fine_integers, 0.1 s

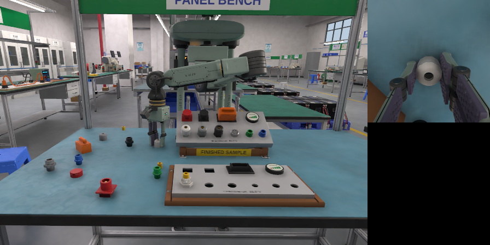R 549 -224 21, 0 0 -100, -57 -82 0, 31. Base. Camera 1428 -127 336, -97 1 -26, 0 100 1
54921,-22446,2121,-29980,9362,24,3081,0,0,0

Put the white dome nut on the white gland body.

55062,-22442,2573,-30021,9231,24,0,-14,-2,0
